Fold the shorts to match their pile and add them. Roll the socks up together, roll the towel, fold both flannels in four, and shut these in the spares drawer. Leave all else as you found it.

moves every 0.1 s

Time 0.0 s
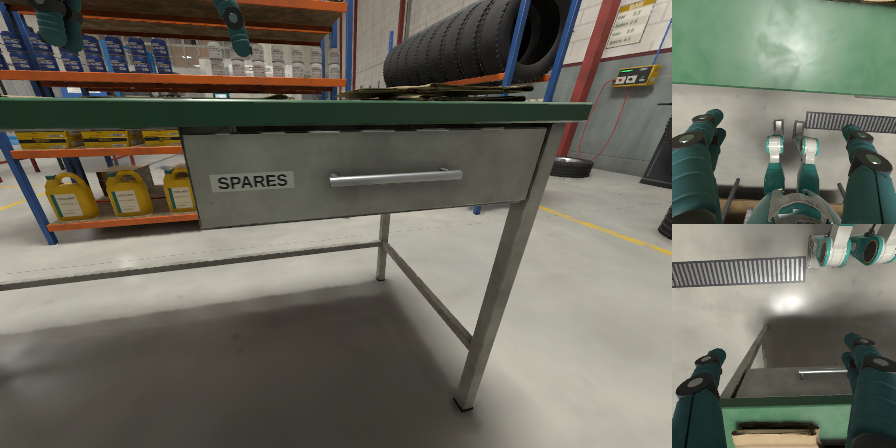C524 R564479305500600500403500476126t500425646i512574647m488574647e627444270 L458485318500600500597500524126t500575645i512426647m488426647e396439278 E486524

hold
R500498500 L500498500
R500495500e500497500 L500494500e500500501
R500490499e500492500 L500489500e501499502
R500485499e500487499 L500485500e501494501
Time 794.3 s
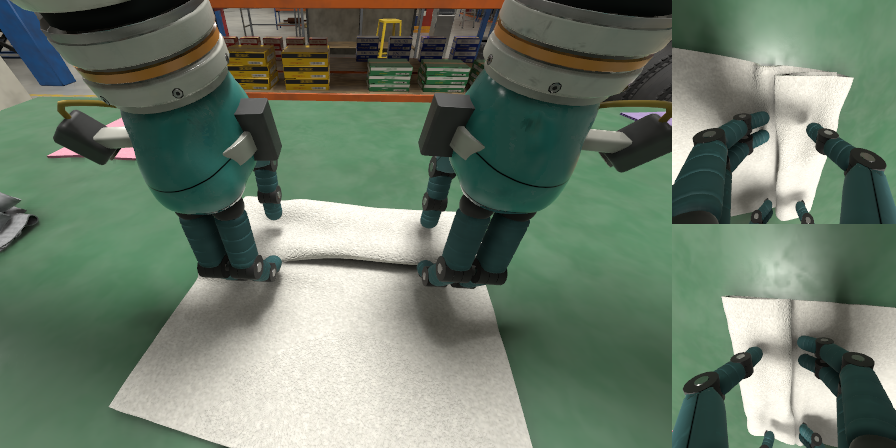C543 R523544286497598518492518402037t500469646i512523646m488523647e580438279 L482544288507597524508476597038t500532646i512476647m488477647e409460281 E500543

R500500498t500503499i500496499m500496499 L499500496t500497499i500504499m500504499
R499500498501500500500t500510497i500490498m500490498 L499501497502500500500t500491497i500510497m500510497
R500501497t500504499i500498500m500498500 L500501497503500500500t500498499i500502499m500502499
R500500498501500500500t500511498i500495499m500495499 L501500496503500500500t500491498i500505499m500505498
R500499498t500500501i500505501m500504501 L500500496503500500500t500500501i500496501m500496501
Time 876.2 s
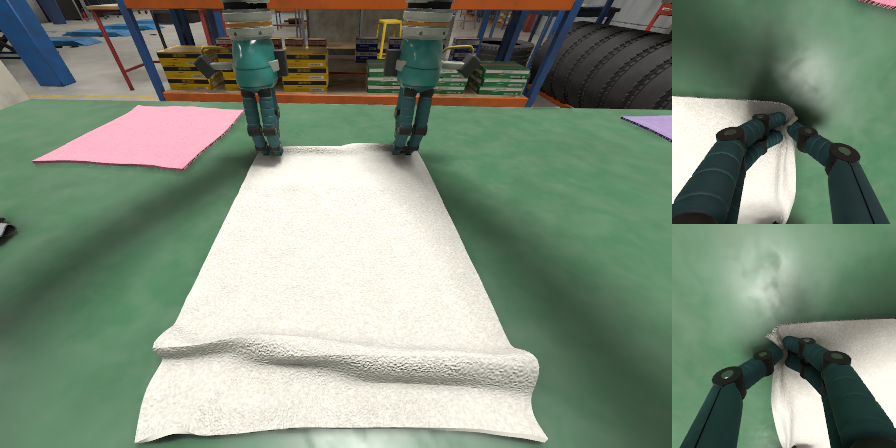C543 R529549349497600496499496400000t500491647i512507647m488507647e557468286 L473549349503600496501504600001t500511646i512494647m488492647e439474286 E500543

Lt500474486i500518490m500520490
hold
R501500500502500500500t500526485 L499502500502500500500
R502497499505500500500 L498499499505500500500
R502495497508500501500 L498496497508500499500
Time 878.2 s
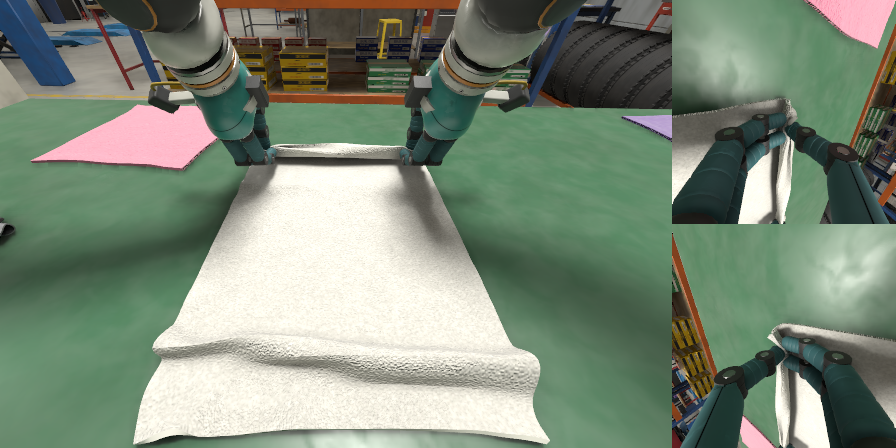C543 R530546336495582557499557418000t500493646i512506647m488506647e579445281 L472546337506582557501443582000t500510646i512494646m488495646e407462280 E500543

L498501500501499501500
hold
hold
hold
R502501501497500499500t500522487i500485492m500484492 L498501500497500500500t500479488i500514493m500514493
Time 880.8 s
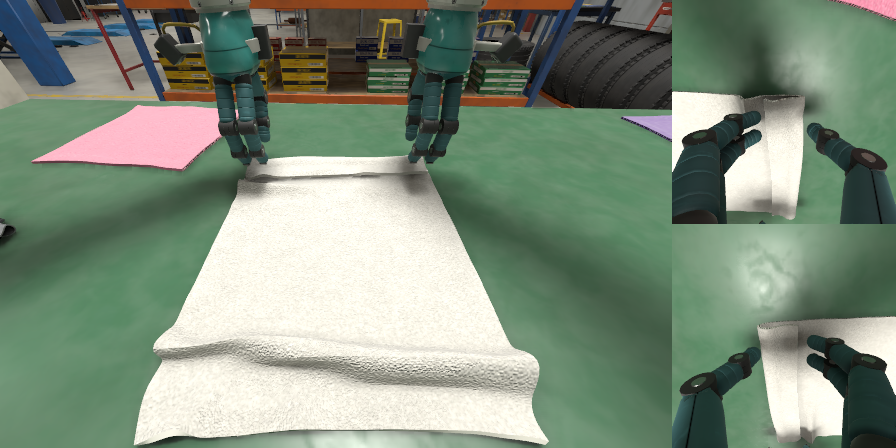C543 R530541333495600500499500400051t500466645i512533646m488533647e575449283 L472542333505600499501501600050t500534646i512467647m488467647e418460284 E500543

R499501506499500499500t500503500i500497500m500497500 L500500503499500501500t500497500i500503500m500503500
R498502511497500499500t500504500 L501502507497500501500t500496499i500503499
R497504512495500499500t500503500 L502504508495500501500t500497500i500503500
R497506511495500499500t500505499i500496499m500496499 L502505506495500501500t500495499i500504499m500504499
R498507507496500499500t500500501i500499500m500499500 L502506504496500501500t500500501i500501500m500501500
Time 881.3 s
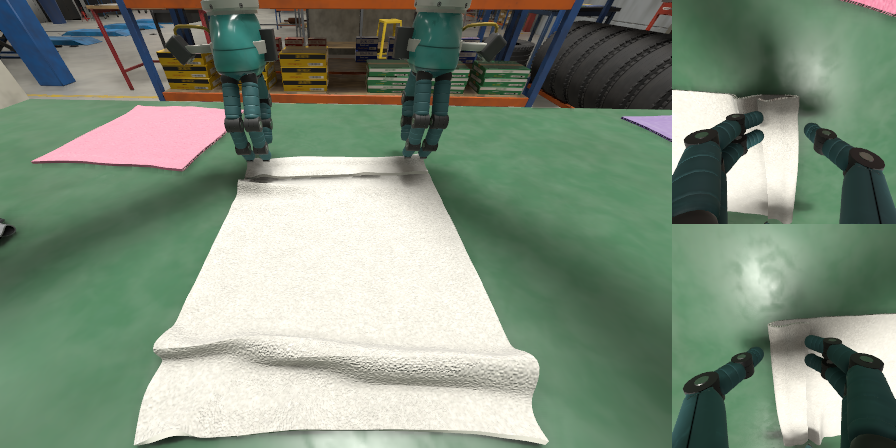C543 R529543338497600493499493400044t500469645i512530646m488530646e568456285 L472543336504600493501507600043t500531645i512470646m488470647e424463285 E500543

R499508503497500500500t500499500 L501508501497500501500t500501500
R499509501498500500500 L500510500m500499500
R500511500t500499500 L500512500m500499500
R500512501 L500512500i500499500
R500511501 L500511500
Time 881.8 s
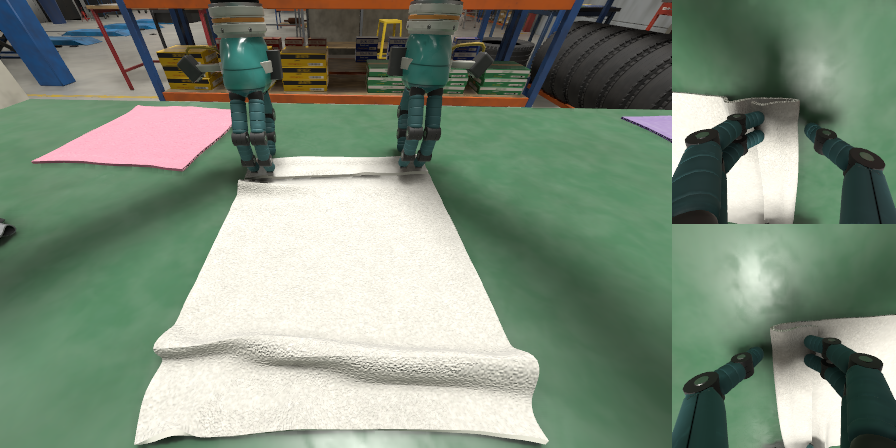C543 R529548339497599490499490401045t500468645i512530646m488530647e565462286 L473548337503600491501509600044t500531645i512471646m488470646e428467286 E500543

R500507500 L500507500
hold
hold
R500501498t500504500i500496500m500496500 L500502499499500500500t500496500i500503500m500504500
R500501497499500500500t500505500i500495500m500495500 L500502497i500504500m500505500
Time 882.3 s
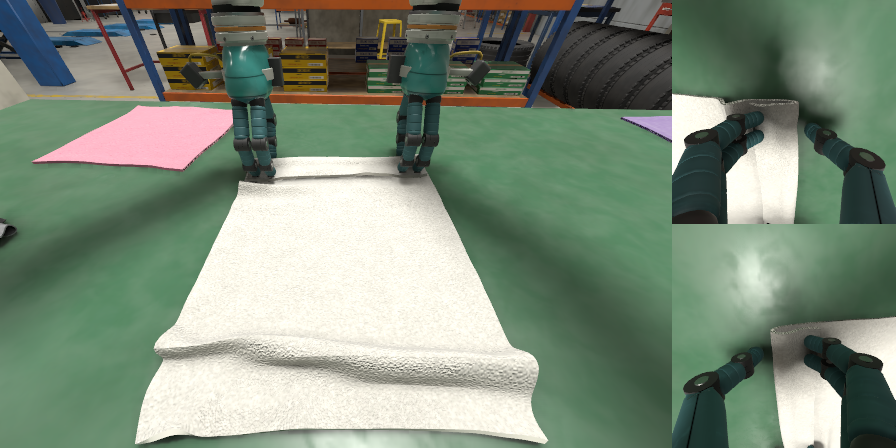C543 R529550339497599490499490400043t500469646i512529646m488529647e564463286 L473550337503599490501510600044t500531645i512470646m488470646e428468286 E500543

R500501497t500505500m500495500 L500502496498500500500t500496500
R500501497498500500500t500505500i500496500m500495500 L499502497t500496500i500504500m500505500
R500501497498500500500t500505500i500496500m500495500 L499502497498500500500t500496500i500504500m500505500
R500501497498500500500t500505500i500496500m500495500 L499503496497500500500t500496500
R500501497497500500500t500505500i500496500m500495500 L500503496497499500500t500496500i500504500m500505500
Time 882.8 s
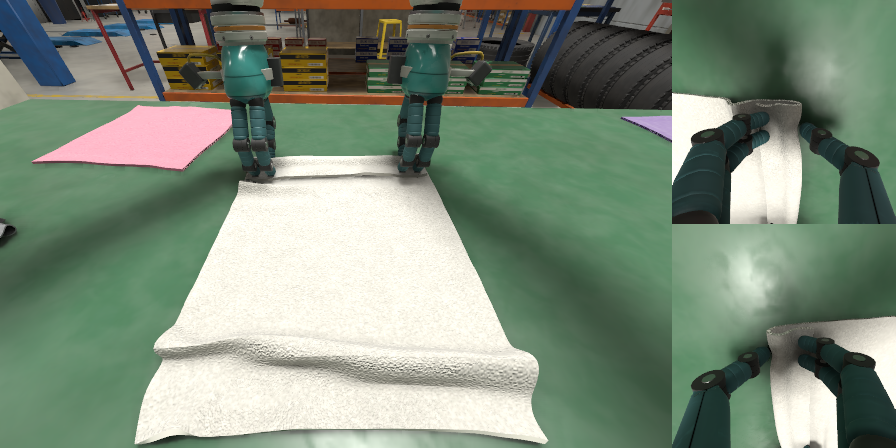C543 R529550337497599487499487401029t500476645i512523646m488522646e564463286 L472550335503599487501513599031t500526645i512477646m488477646e428469286 E500543

R500501497497500500500t500505500i500496500m500495500 L500503496497500500500t500496500m500504500
R500502496497500500500t500505500i500496500m500495500 L499503496496500500500t500496500i500503501m500504500
R500501496496500500500t500505500i500496501m500495500 L499503496495500500500t500496501i500503501m500504500
R500501497495500500500t500504500i500497501m500495500 L500503496495500500500t500497501i500503501m500504501
R500501498t500504500i500497500m500495500 L500503495496500500500t500497500i500504500m500504500
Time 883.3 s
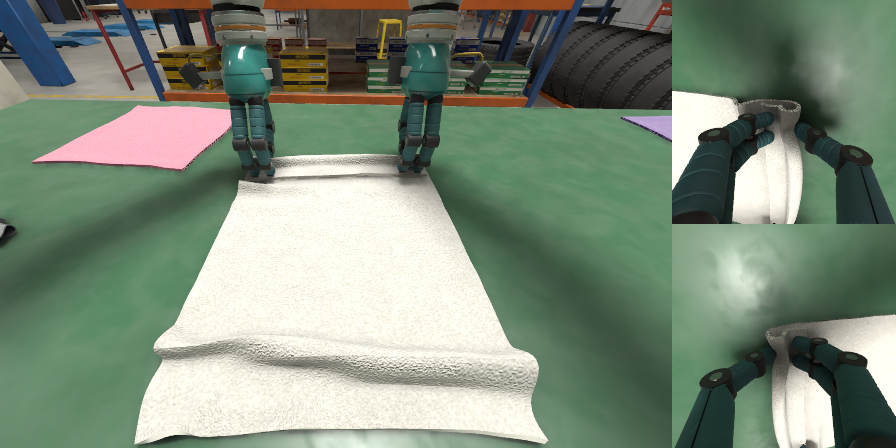C543 R529550336497598480499480402015t500484645i512516646m488516646e562465286 L472549334503598481501519598020t500520645i512482646m488483646e430470286 E500543

R500501497504500499500t500504500i500495500m500495500 L500502495503500500500t500496500i500505500m500505500
R500500496511500500500t500504500m500495500 L500501495511500500500t500496500i500505500m500505500
R501498496515500500500t500504500i500496500m500495500 L500500496515500500500i500504500m500505500
R501498497516500500500t500505500i500495500m500495500 L499499497515500500500t500496500i500504500m500505500
R501499498516500500500t500506500i500495500m500494500 L499499498515500500500t500496500i500504500m500505500e481482496
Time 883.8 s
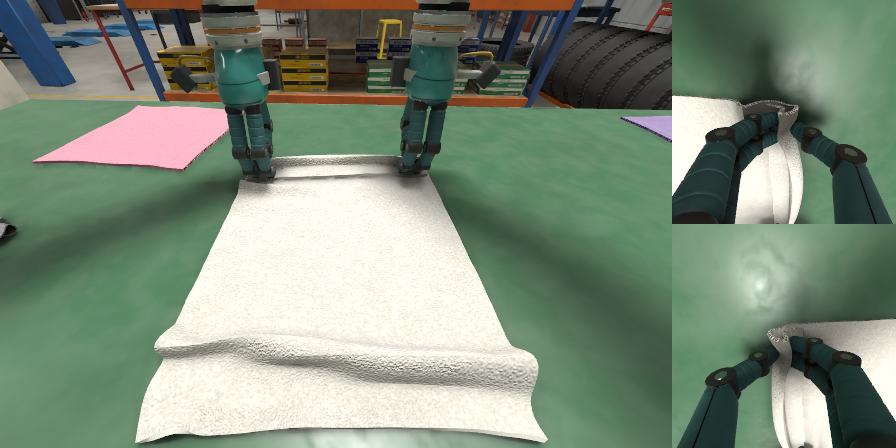C543 R529549334498600500499500400008t500487646i512512647m488511647e571455285 L472549332502600500501500600010t500516645i512487646m488488647e420464285 E500543

R500499499514500501500t500507499i500495500m500493499e508476496 L500500498515500499500t500496500i500504500m500505500
R500500499509500501500t500503499i500495500m500493499 L500500498509500499500t500495500i500504500m500505500
Ri500494500m500492499 Lt500494500i500504501m500506500
Ri500493499m500495499 L500501501i500504500m500506499
Ri500493499m500498499 Lt500498499i500505500m500507499
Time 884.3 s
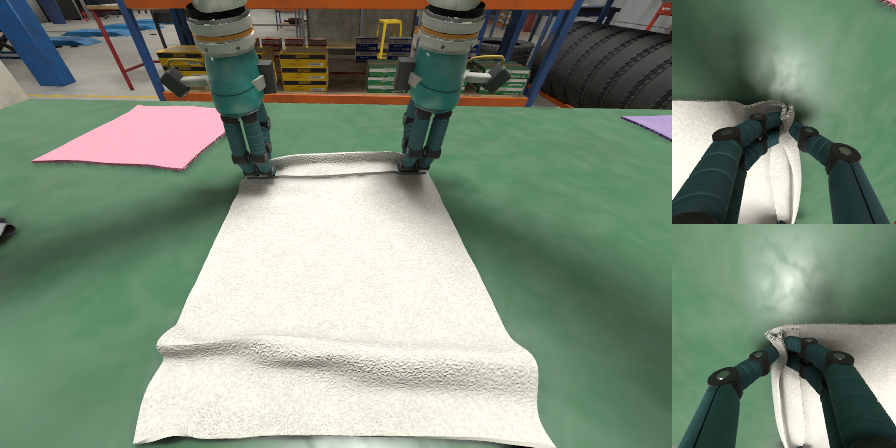C543 R528548334497599514499514401005t500486647i512508648m488507648e573448283 L472548331503599513501487599004t500513647i512492647m488492648e416459283 E500543

Ri500493499 Li500506500m500503499
Rt500508497i500496498m500494498
R500501500t500517493i500490495m500487495 Li500506499
Rt500525487i500484491m500481491 Lt500490496i500505497m500507497
Rt500527485i500481490m500480489 Lt500481492i500511494m500514494
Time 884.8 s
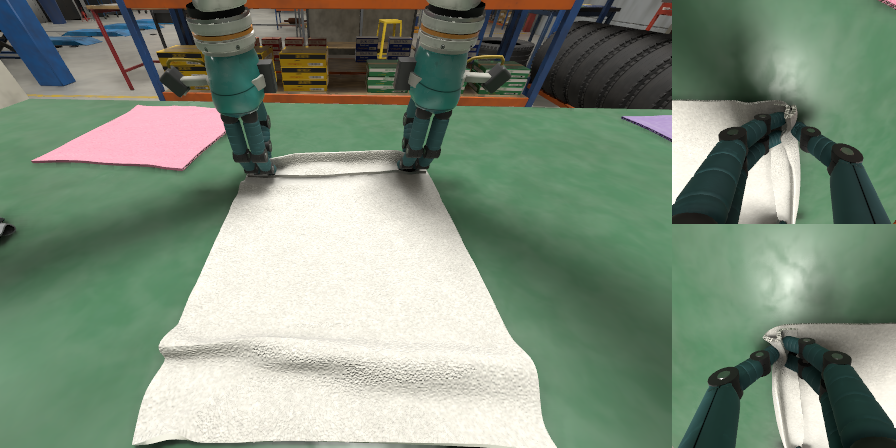C543 R528548334497599514499514401000t500488646i512505647m488505647e573448283 L472548331503599513501487599003t500515647i512495647m488494647e416459283 E500543

Lt500473486i500517490m500519490
Rm500481490 Lt500473486m500520490
Li500517491m500519490
R501500500501500500500 L500500500501500500500
R501497499503500500500 L499497500504500500500
R501494498506499501500 L499494499506500499500
R502493496508499501500 L498493498508500499500
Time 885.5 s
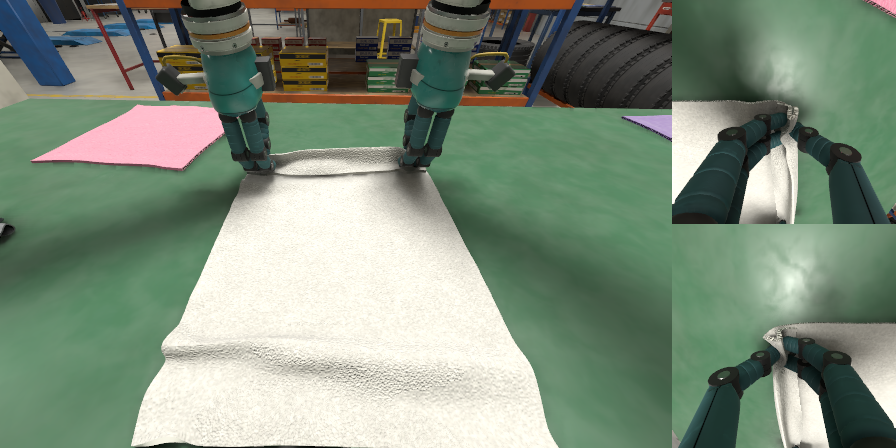C543 R529547334496598519500519402000t500488646i512505647m488504647e574445283 L472547331504598519501481598000t500513646i512496646m488496647e414458283 E500543

R502493494508500501500 L498493497509500499500
R502493493509500501500 L498493496509500499500
R503493491510500500500e506487495 L499493495510500499500
R503495490511500500500e510493495 L498494493511500500500
R502497490511500500500e509497497 L498497491511500501500
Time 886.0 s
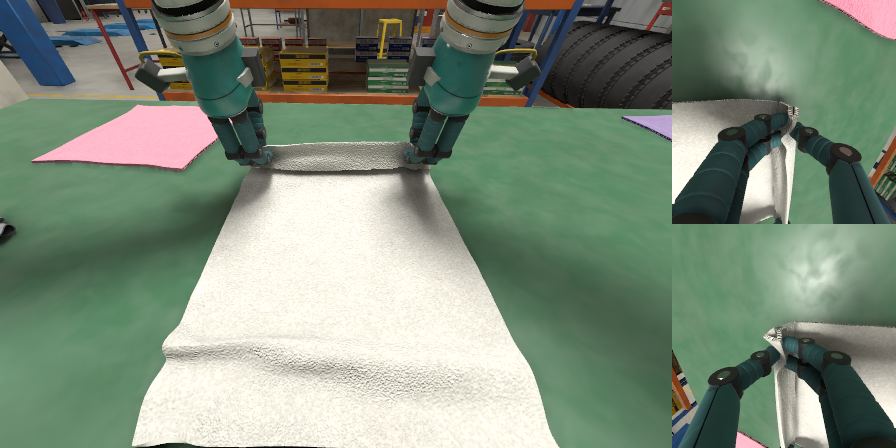C543 R529543330495593537500537407000t500488646i512505646m488504646e577437280 L472543329506593537501463593000t500513646i512497646m488496646e409453280 E500543

R502500489511501500500 L498500491511500500500
R502503489511501500500 L498503491511500500500
R502503492511500500500 L497503492511499500500e496505498
R502505494509500500500 L498505494509499500500
R502507496507501500500 L499507496506500501500
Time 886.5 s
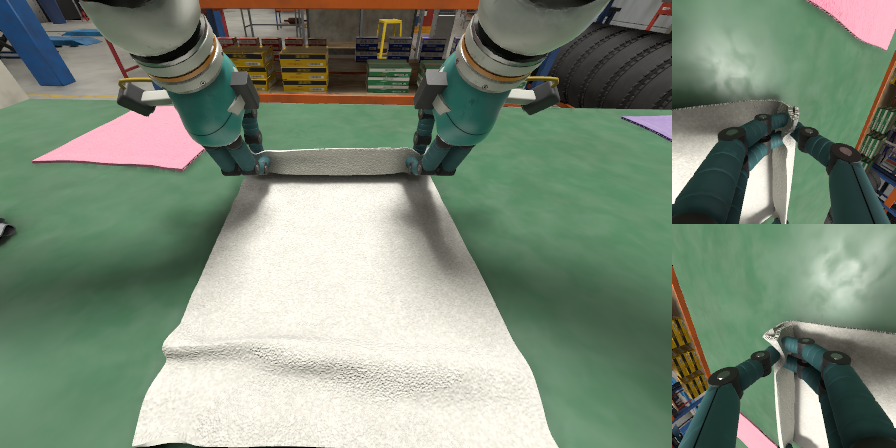C543 R529543325495584554500554416000t500488646i512505646m488504646e582441280 L472544325506584554501445584000t500513646i512497646m488496646e406456279 E500543

R502508498505501500500 L498509497504500501500
R501505499 L498505499503499500500
hold
hold
hold
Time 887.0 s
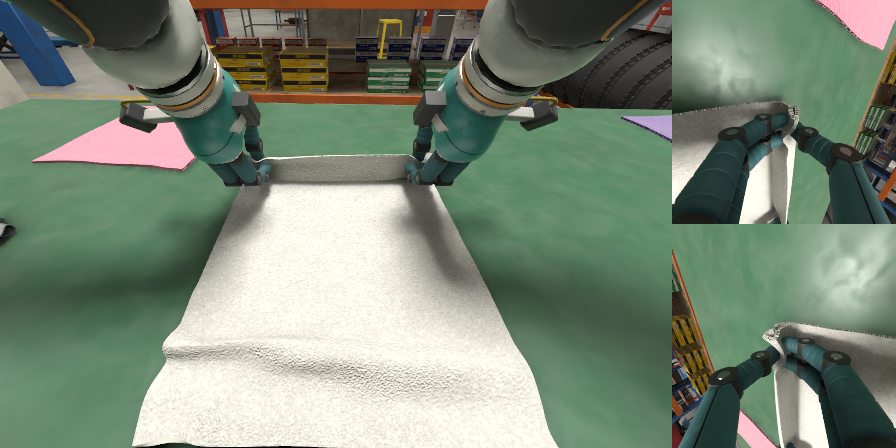C543 R529545324495581558499558419000t500488646i512505646m488504646e583444280 L472545324506581558500442581000t500513646i512497645m488497646e406458279 E500543

R501501501t500524487i500484492m500484492 L499501500t500476487i500514493m500516492
R500501500501500499500t500510494i500497497m500497497e496499501 L500501500501500501500t500489494i500501498m500502497
R500501499t500489498i500518500m500518500 L500500499t500510498i500481501m500482500
R501501498t500479499i500528500m500528500 L500501498t500521499i500470501m500472500
R501501497496501500500t500475500i500528500m500528500 L500501497496500500500t500524500i500470501m500472501
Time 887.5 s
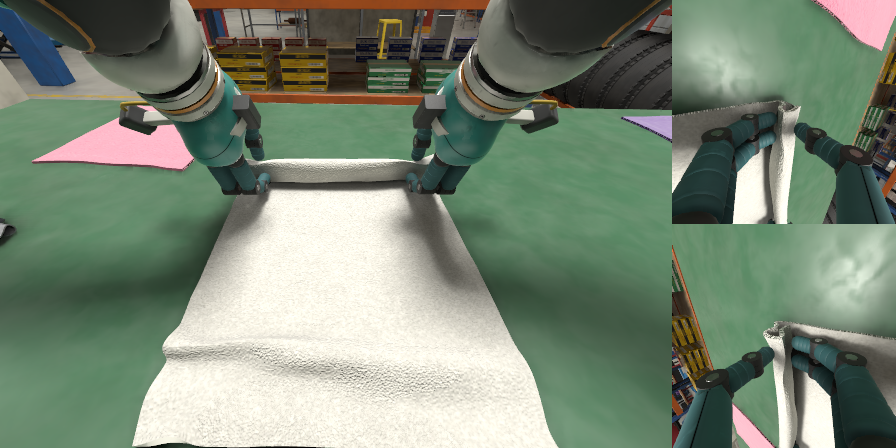C543 R529546324495581558500558418029t500476645i512522646m488521646e582444280 L472546324505581558501442581029t500525645i512478647m488479646e406459279 E500543

R500501495490501500500i500519500m500520500 L500501495490500500500t500517500i500480500m500480500
R500500495486500499500t500493500i500508500m500509500 L499500495486500500500t500506500i500492500m500491500
R500501493484500500500m500503500 L500502493484500500500m500497500
R500501494486500500500i500502500e500496499 L500502494485500500500i500498500e506490502
R500501496488500500500 L500502495488500500500e506492502
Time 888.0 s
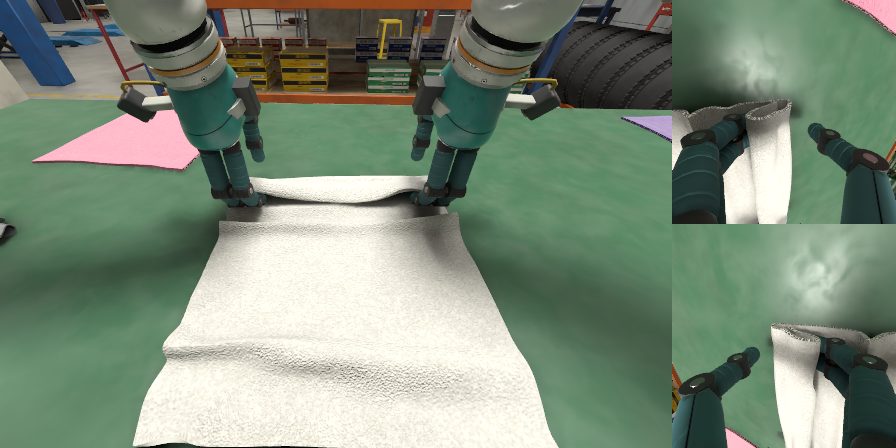C543 R529546320496593536499536407053t500464645i512534646m488534646e580439280 L472547320505593535501464593052t500535645i512466646m488466646e408454280 E500543

R500502497489500500500i500501500 L501501496489500500500i500498500
R499501497489500500500 L500501496489500500500
R500502495487500500500 L499502496487500500500
R500503494484500500500 L500503495484500500500i500500501
R500502495484500500500i500499500 L501502495484500500500i500501500
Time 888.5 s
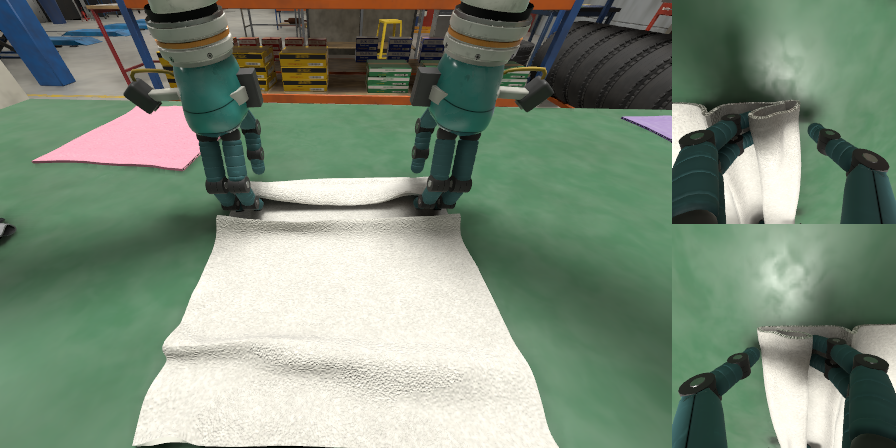C543 R529548317495599511499511401053t500464645i512535646m488534646e580441280 L472548317505599511501489599053t500535645i512465647m488466646e410454281 E500543

R500502496486500500500 L500502496486500500500i500501500
R500499496491500500500 L500499497492500500500
R499496496 L500496496497500500500
R500490497 L500489497499500500500
R500485497 L499485497
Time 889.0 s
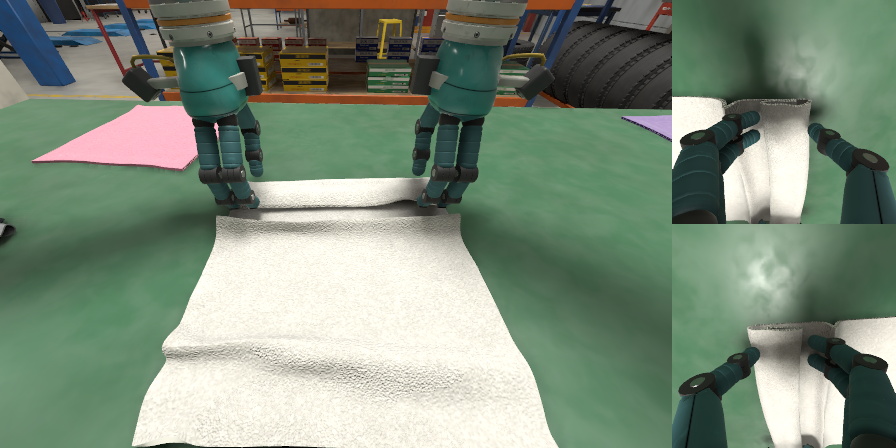C543 R529545315495600500499500400053t500464645i512534646m488534646e581443281 L472545315505600500501500600052t500535645i512466646m488466646e411454281 E500543

R500484496 L500484496
R500486495 L500486495
R500491496 L499491497
L500497499
hold
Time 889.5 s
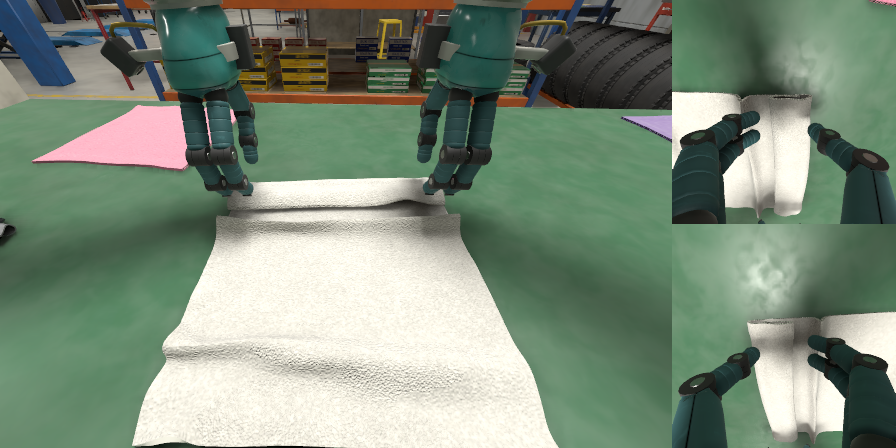C543 R529539313495600500499500400053t500464645i512534646m488534646e582439279 L472540313505600500501500600052t500535645i512466646m488466646e409451280 E500543

hold
R500500492t500503500i500497500m500497500 L500500491t500497500i500503500m500503500
R500499482t500505500 L500499482t500496500
R500498477t500503500 L500498478501500501500t500497500
R500499475500500499500t500505499i500496499m500496499e500488496 L500499475t500495499i500504499m500504499
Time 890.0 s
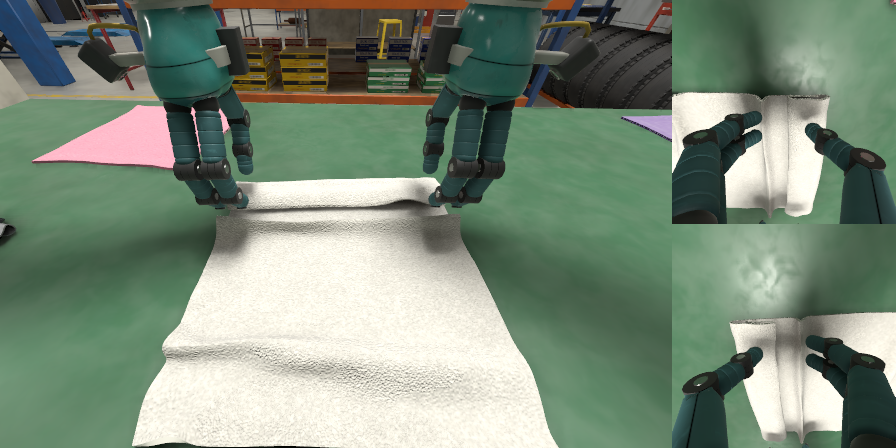C543 R529539305495600501499501400047t500468645i512531646m488532646e584437278 L472539305504600501501499600047t500532645i512468647m488468646e407449279 E500543

R500499473t500500501i500499500m500499500e499487496 L501499473t500489498i500509499m500509499
R500499471500500499500t500499500 L501498472t500501500i500501500m500501500e497491497
R500499471 L500498472i500498501
R500498472t500499500 L500499472500500501500t500506501m500496501
R500499473500500500500 L501499473
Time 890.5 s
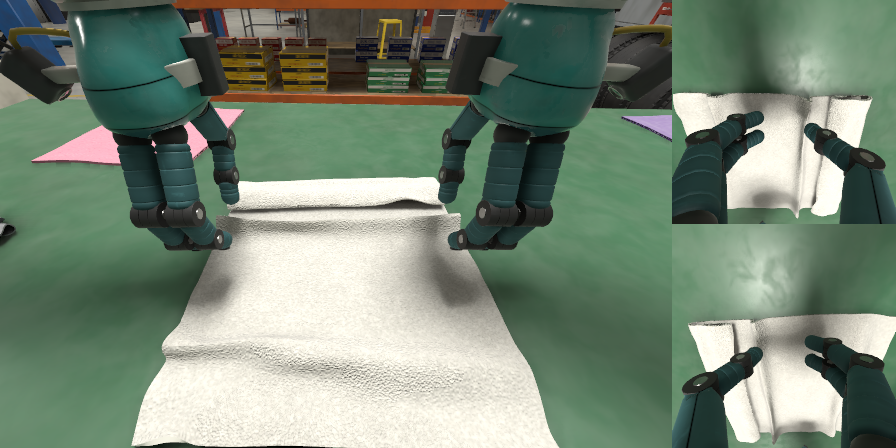C543 R528538290496600501499501400046t500468645i512531646m488531646e583430275 L472539290504600501501499600044t500532645i512470647m488470646e405445277 E500543

R500499474501500499500 L501499474
R500499476 L500499477500500500500
R499499480 L500499481
R500500489 L500500488500500501500
hold
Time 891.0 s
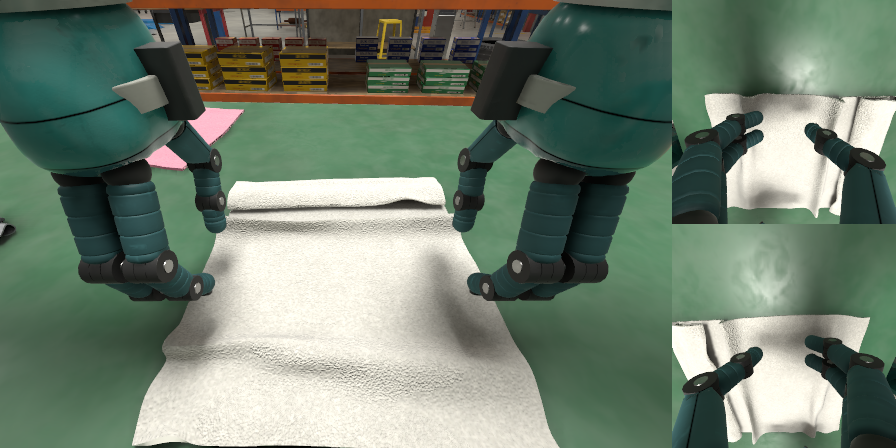C543 R528538280497600502499502400046t500468646i512531646m488531646e583428275 L472538280503600502501498600045t500532645i512469647m488469647e405445277 E500543

R500500500 L500500500500500500500
hold
B499500500
B490500500
B475500500
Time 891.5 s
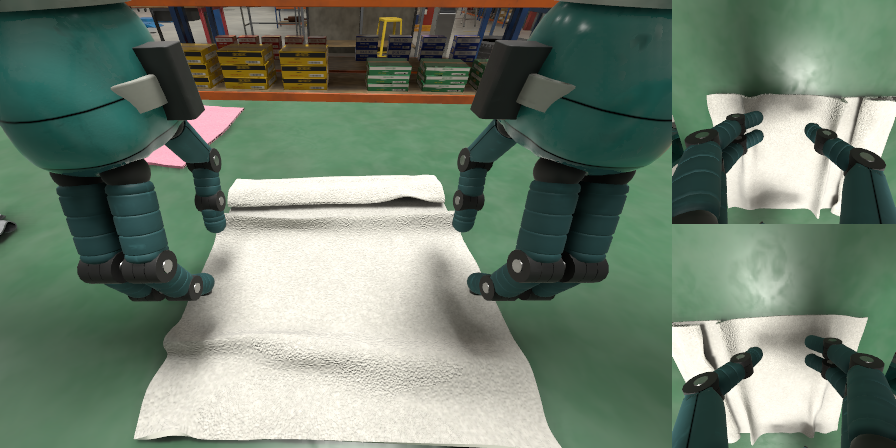C543 R528538280497600501499501400046t500468646i512531646m488531646e583427275 L472538280503600501501499600045t500532645i512469647m488469647e404444277 E500543

B461500500
B456499500
B461499500
L501501502 B474500500
hold
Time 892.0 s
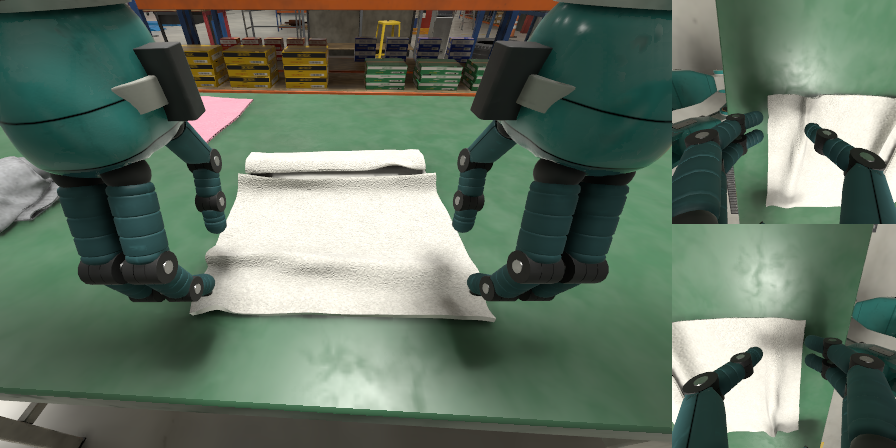C543 R528538280497600502499502400046t500468646i512531646m488531646e582428276 L472538280503600502501498600045t500532645i512469647m488469647e405445278 E500543

hold
R500501503
hold
hold
hold
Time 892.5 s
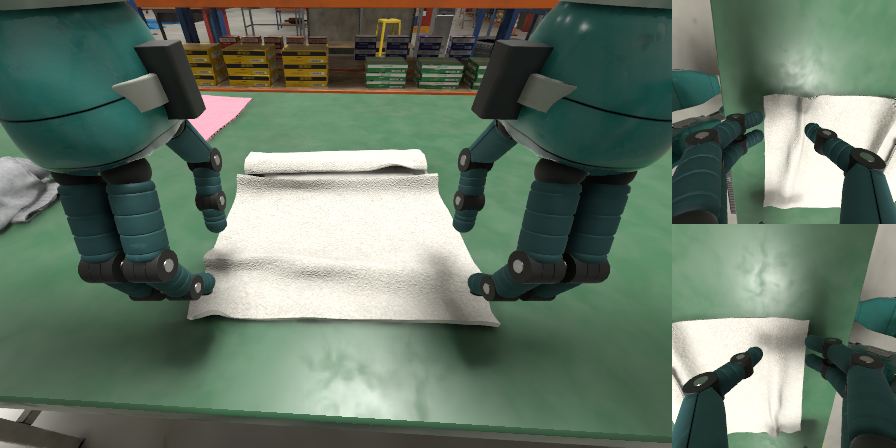C543 R528538280497600502499502400046t500468646i512531646m488531646e583428275 L472538280503600502501498600045t500532645i512469647m488469647e405444277 E500543

hold
hold
hold
hold
R499503496t500499500i500501500m500501500 L500503497t500502501i500499500m500499500
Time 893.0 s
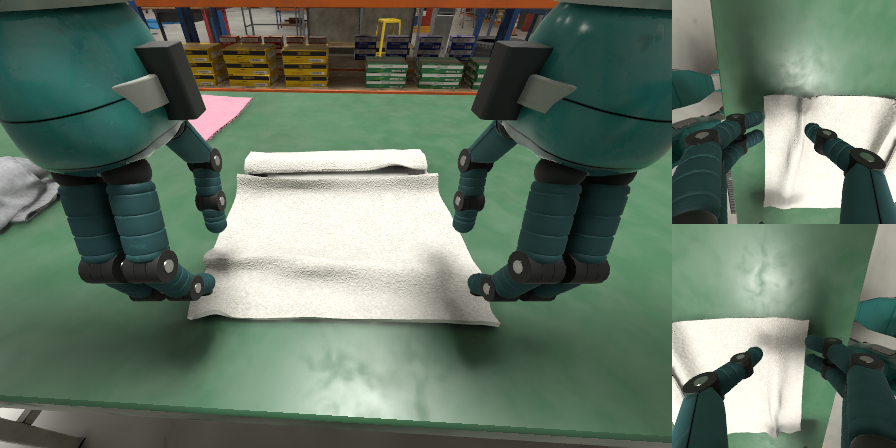C543 R528538280497600502499502400046t500468646i512531646m488531646e583428275 L472538280503600502501498600045t500532645i512469647m488469647e405444277 E500543

R498507493 L500507495
R498510492 L501509493t500501500
R498511492501500500500 L501510494501500500500m500499500
R498511494 L500511496
R499512496 L500512497
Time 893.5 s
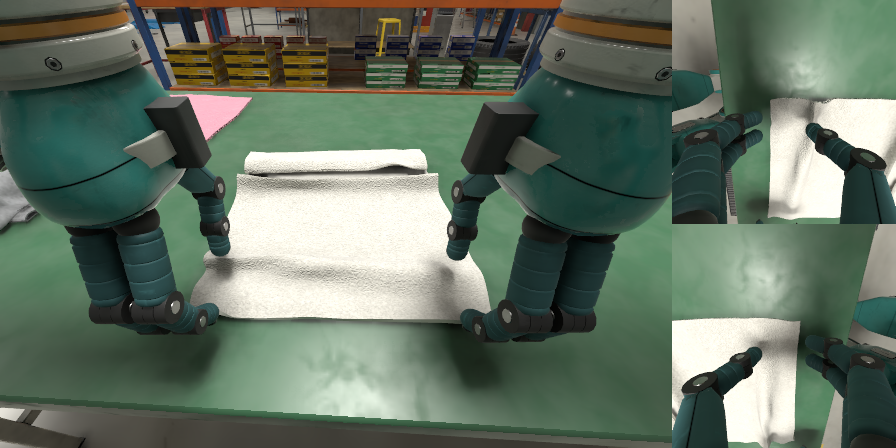C543 R527544276497600503499503400048t500467646i512531646m488532646e580431277 L472544277503600503501497600047t500533645i512469647m488468647e406448278 E500543

R500513499 L500513499
R500512500 L500513500
R500511500e496507504 L500512500
R500510500e496506503 L500510500
R500506500e499504502 L500506499
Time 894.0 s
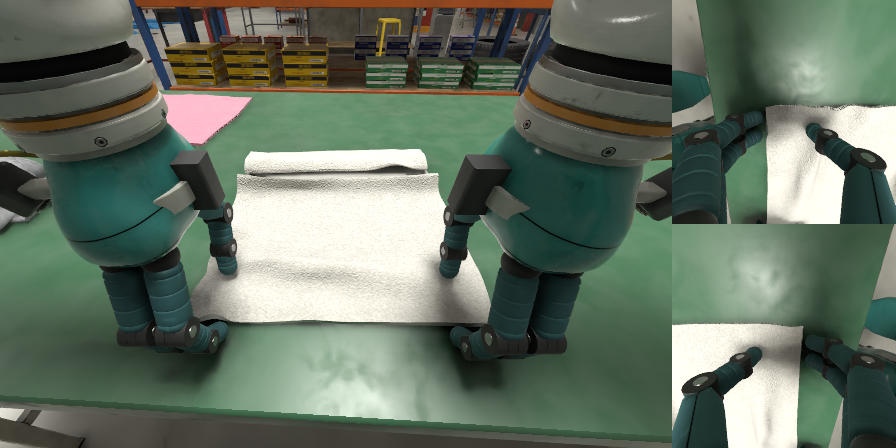C543 R527550276497600503499503400048t500467645i512531646m488532646e578436279 L472550277503600503501497600047t500533645i512468647m488468647e407453279 E500543

Re500501500 L500502500
hold
Li500499500
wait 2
R500500501t500505500i500496500m500496500 L500501502t500495500i500505500m500505500
R500500503501500500500 L500501503501500500500
